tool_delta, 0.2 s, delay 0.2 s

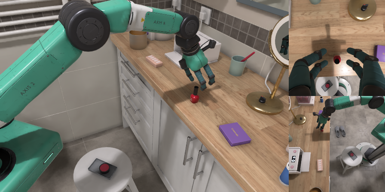R 213 465 716, 38 91 17, 41 0 -91, 52, tips 18 -34 146, 18 34 147, -18 34 147, -18 -34 146. Camera 1423, 0 60 80, 100 0 0

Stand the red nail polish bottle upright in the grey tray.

R483500536500500500500t500500500i500500500m500500500r500500500
